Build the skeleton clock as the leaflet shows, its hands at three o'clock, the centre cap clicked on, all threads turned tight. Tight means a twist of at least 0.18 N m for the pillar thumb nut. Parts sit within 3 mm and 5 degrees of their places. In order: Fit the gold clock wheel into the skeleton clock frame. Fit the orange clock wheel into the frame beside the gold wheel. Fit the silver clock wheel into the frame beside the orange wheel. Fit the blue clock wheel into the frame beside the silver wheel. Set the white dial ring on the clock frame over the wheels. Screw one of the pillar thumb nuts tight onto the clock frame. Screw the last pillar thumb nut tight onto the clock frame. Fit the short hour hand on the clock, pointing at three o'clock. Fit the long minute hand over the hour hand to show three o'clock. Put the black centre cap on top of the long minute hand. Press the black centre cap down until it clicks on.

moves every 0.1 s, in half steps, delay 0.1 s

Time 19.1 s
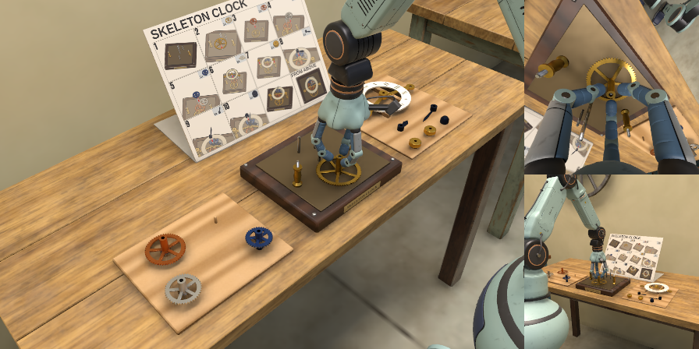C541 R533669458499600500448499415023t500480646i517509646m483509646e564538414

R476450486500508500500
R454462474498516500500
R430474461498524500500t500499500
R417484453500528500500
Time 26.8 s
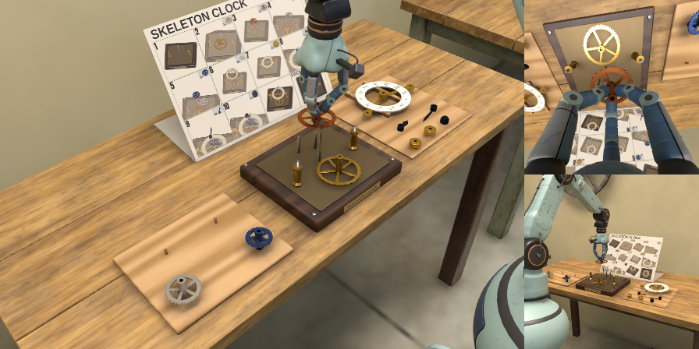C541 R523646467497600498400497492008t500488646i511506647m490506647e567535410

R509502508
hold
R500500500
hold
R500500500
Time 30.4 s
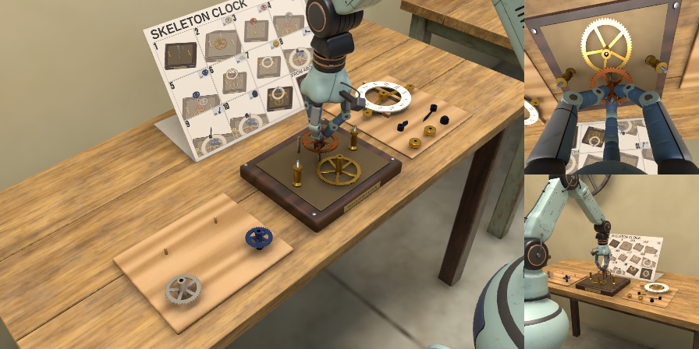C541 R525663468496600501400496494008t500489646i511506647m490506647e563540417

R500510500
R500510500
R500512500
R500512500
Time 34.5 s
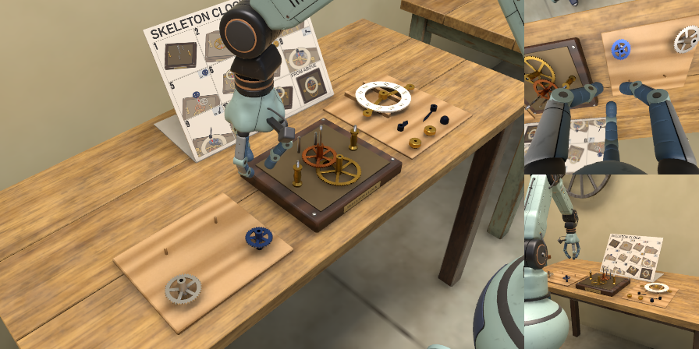C541 R491649426498600500400498495029t500477647i519511647m480511647e557534397

R435532418500500500500
R435534418
R439536420498500500500
R439538420
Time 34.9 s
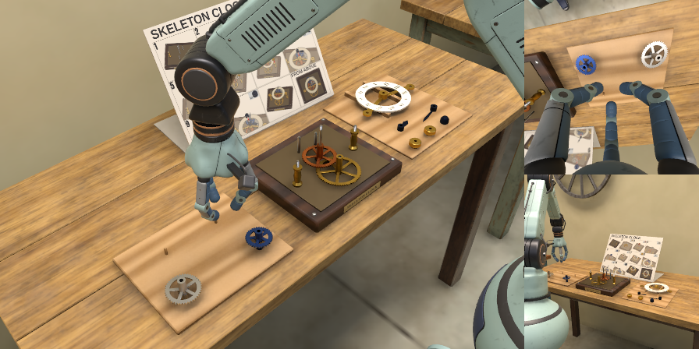C541 R477656408499600501400499495029t500477647i519511647m480511647e547540392

R442536425498502500500
R451534434
R462528451500500500500
R475520467
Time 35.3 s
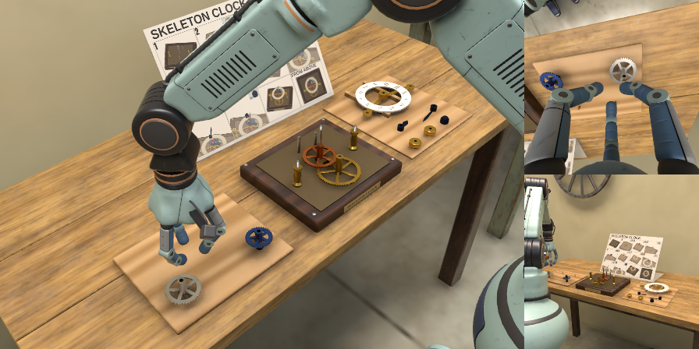C541 R465663392500600500400500496029t500477647i519511647m480511647e536548386

R487512483
R493506493
hold
hold
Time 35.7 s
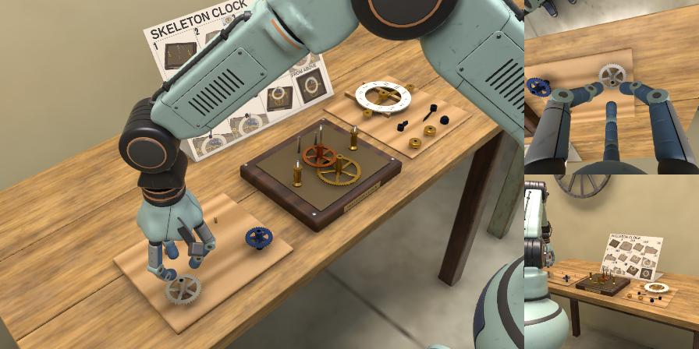C541 R462666389500600500400500496029t500477647i519511647m480511647e532552384

R500500500
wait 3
R500510500
R500522500
R498532500
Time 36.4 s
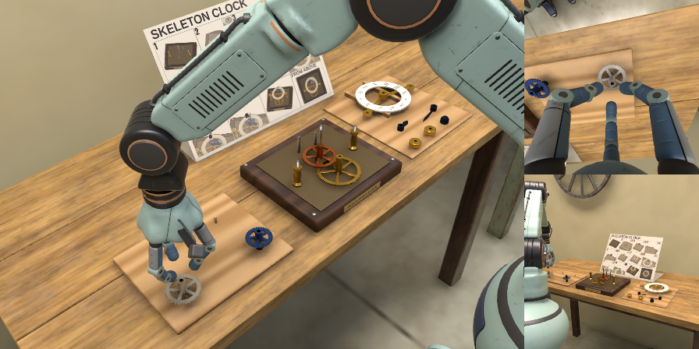C541 R462667389500600500400500496029t500477647i519511647m480511647e532552384

R498536502
R498536502
R498534500
R500526500
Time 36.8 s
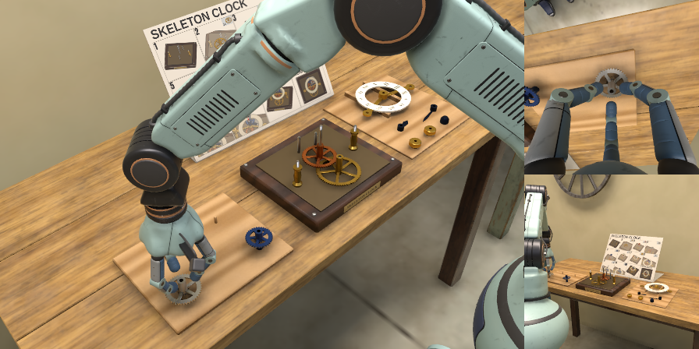C541 R462675389500600500400500496029t500477647i519511647m480511647e529556385

R500516500
R500508500
R500506500
R500502500
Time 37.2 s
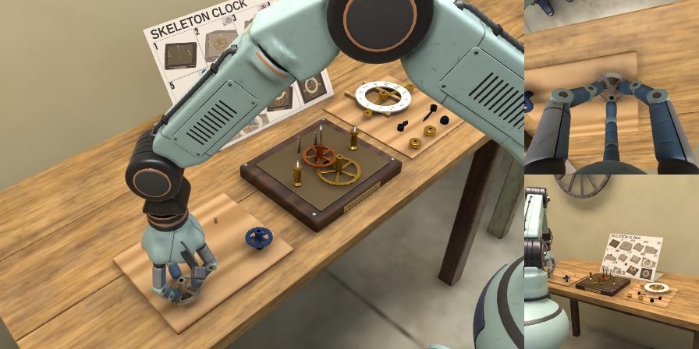C541 R462678389500600500400500496029t500477647i519511647m480511647e527558385

hold
Rt500505500i495497500m505498500
hold
Rt500505500i495497500m505497500
Rt500505500i495497500m505497500
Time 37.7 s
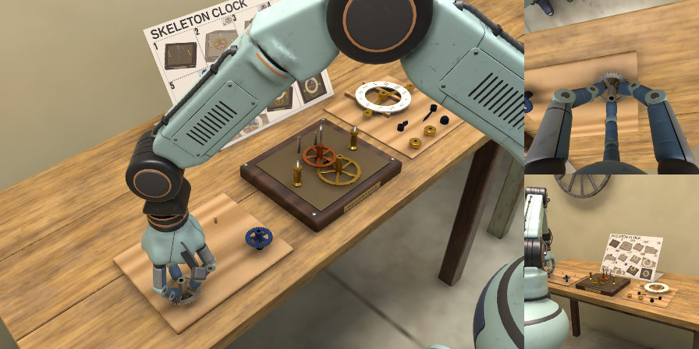C541 R462678389500600500400500496022t500481647i516509647m483510647e527559385

Rt500505500i495497500m505497500
Rt500505500i495497500m505497500
Rt500505500i494497499m506497499
Rt500502499i496498498m504498498
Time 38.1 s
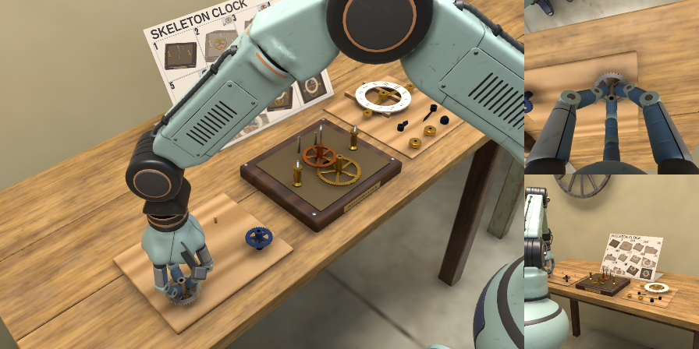C541 R462678389500600500400500496011t500486647i511507648m488507648e527559385

Rt500506497i492495495m508495495
Rt500509495i487492492m513493492
Rt500510494i486492491m513493492
hold
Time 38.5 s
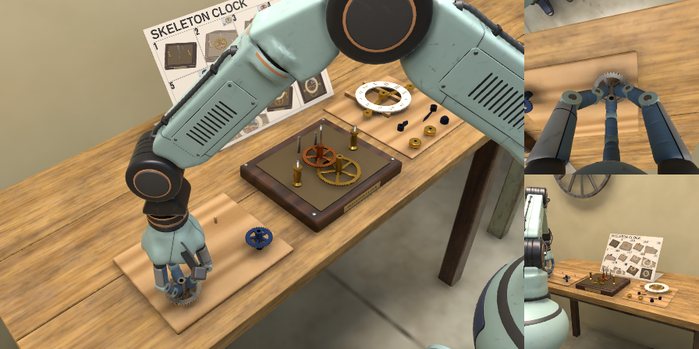C541 R462678389500600500400500496008t500487647i511506647m489506647e527559385

Rt500509495
hold
hold
R500488500
R500476500
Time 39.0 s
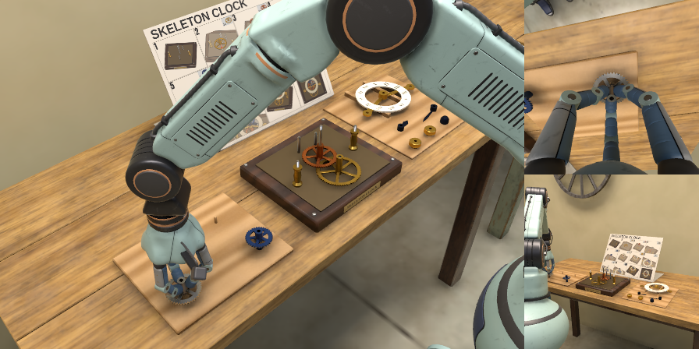C541 R462678389500600500400500496008t500487646i510506647m489505647e527559385

R502460502
R505446507
R518440525
R531440546
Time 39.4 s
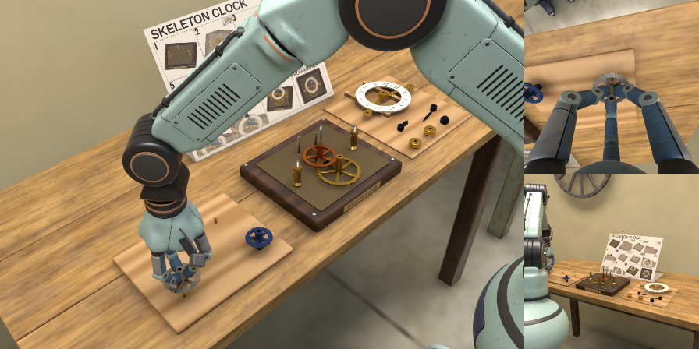C541 R462670390500600500400500495008t500487646i510506647m489505647e531554385

R542444564
R548452571
R551458578
R555464581
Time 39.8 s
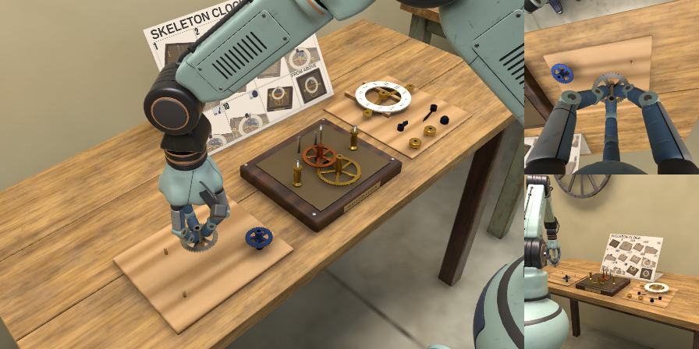C541 R471658402499600500400499496008t500487646i510506647m489505647e541545390

R557468583500500500500
R556470585
R556472585
R556476585i487492492m513495493
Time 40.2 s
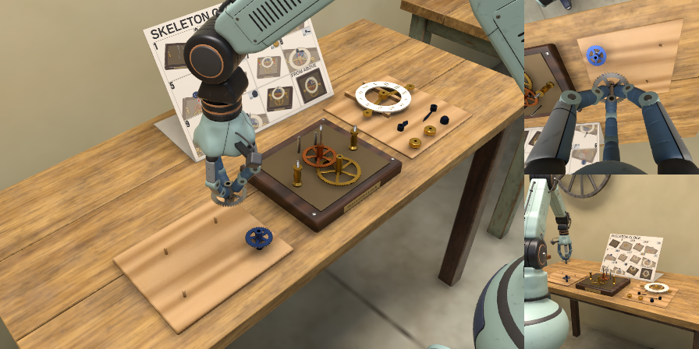C541 R483651420499600499400499495008t500487646i510506647m489505647e550539395

R558480585
R556482585500500500500
R558486585
R558490587
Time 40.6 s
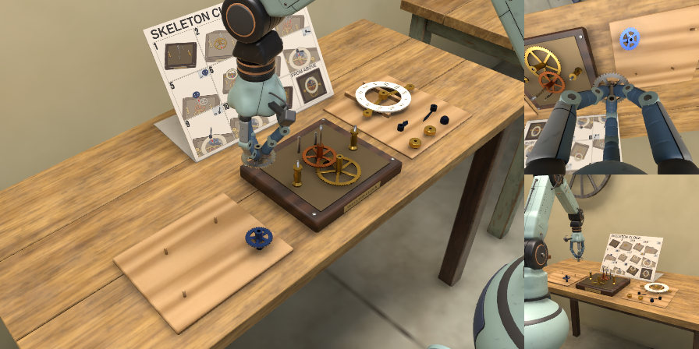C541 R497646441499600499400499495008t500487646i510506647m490506647e559535402

R558494587
R558498587
R558504585
R558512583500498500500
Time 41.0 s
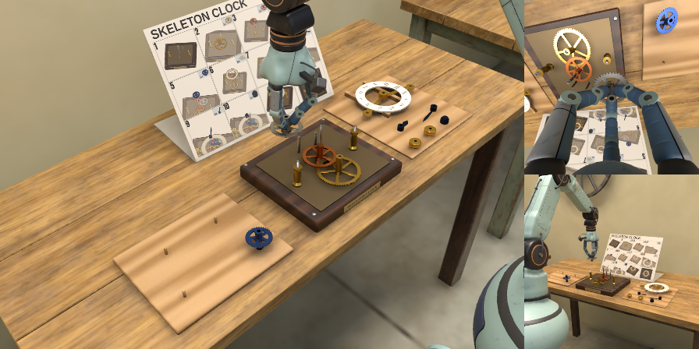C541 R508645458499600499400499495008t500487646i510506647m490506647e562536407

R555526581
R548536573
R535544553
R521548532
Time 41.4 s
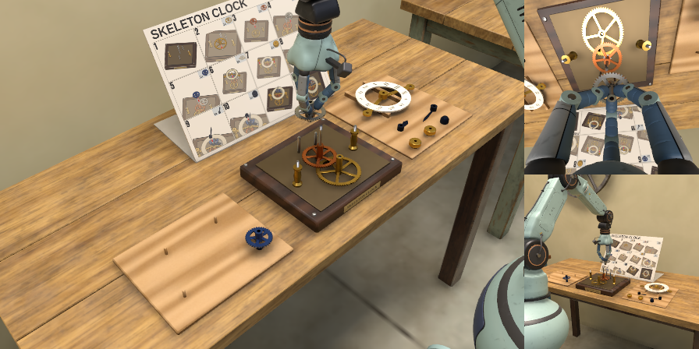C541 R520650475498600498400498495008t500487646i510506647m490506647e564540417

R509536516
R503522505
R502512500
hold
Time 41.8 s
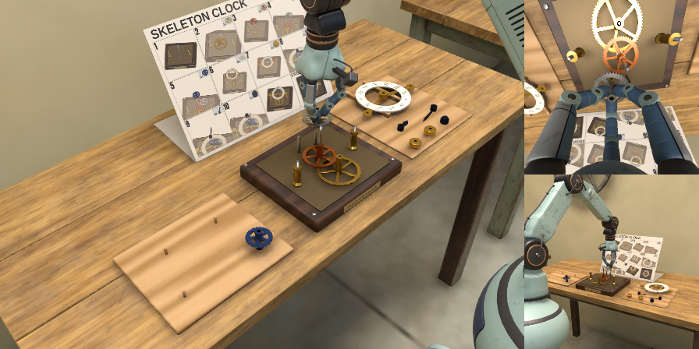C541 R523658480498600498400498494008t500487646i510506647m490506647e562544422

hold
R498500500
hold
hold
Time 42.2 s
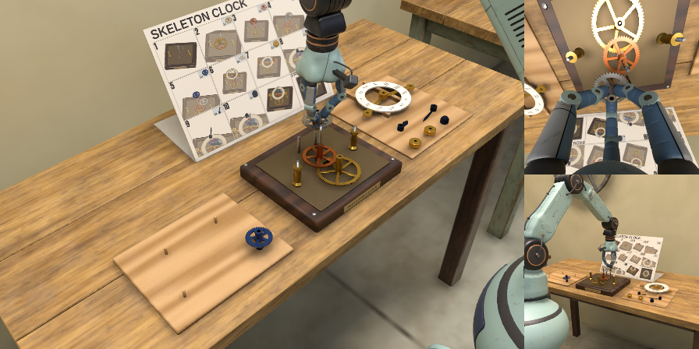C541 R523659480499600499400498495008t500487646i510506647m490506647e562544422

hold
R500502500500502500500
R498506500500504502500
R498510500499506504500
R500510500
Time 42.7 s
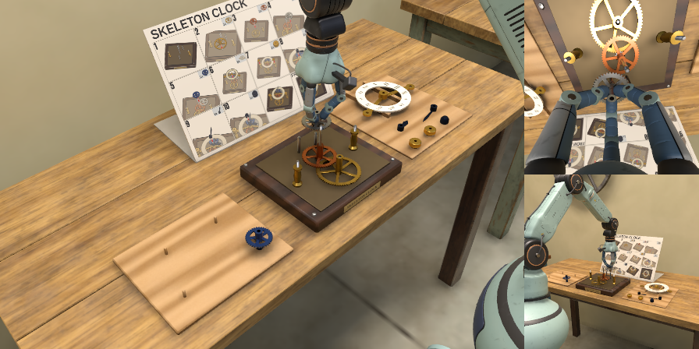C541 R523660480498600499400498497008t500487646i510506647m490506647e562545422

R500510500
R500512500
R500512500
R500510500
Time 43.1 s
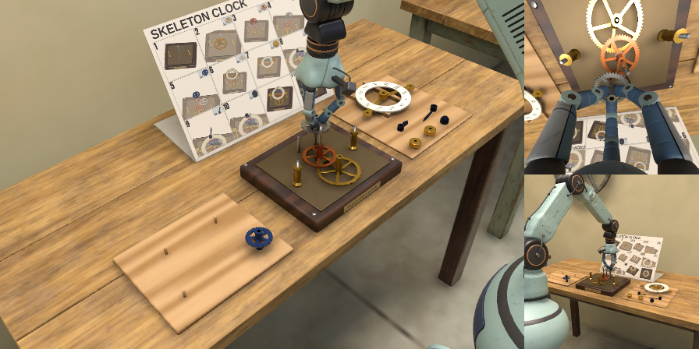C541 R523662480497600498400497498008t500487646i510506647m490506647e562546423

R500510500
R500510498
R500510498
R500512500
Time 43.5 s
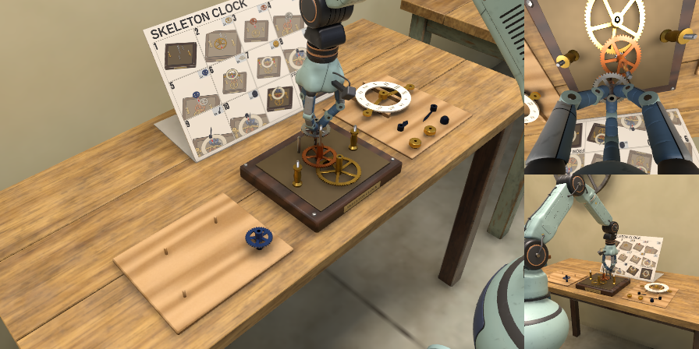C541 R523665479497600498400497498008t500487646i510506647m490506647e561547424

R500512500
R500510500
R500510500
R500512500
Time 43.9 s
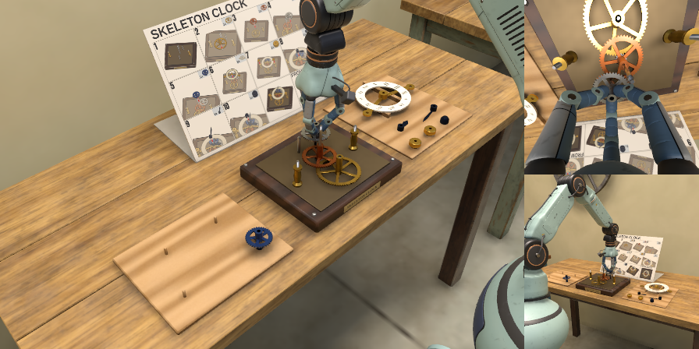C541 R523667479497600498400497498008t500487646i510506647m490506647e560548425

R500512500
R500510500
R500510500
R500510500i486493491
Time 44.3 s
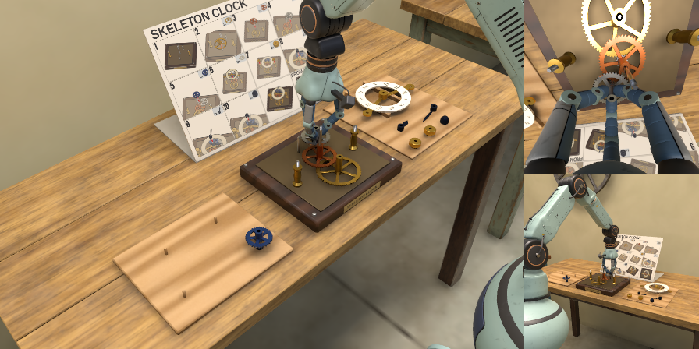C541 R523670479497600498400497498008t500487646i510506647m490506647e560549426

R500510500
R500512500
R500512500
R500508500
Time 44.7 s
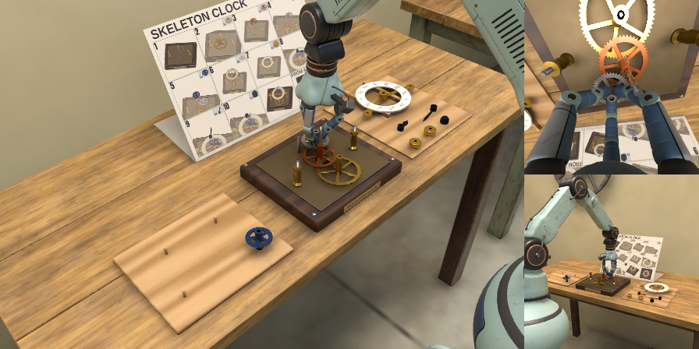C541 R523672479497600498400497498008t500488646i510506647m490506647e559550427

hold
R500500500
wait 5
R500500500t500506497i489494494m510495495
R500498500t500502499i496498498m504498498
Rt500499500i501500500m499500500
Rt500497500i502501500m498502500
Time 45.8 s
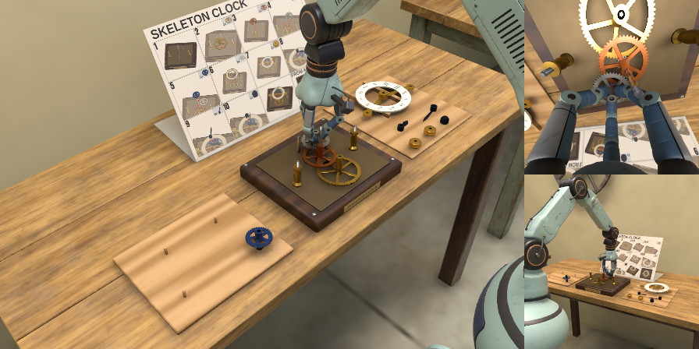C541 R523672479497600498400497498009t500487646i511506647m489506647e559550427

Rt500495500i504502500m496502500
Rt500494500i505503500m494504500
Rt500497501m495503500
R500498500m497502500
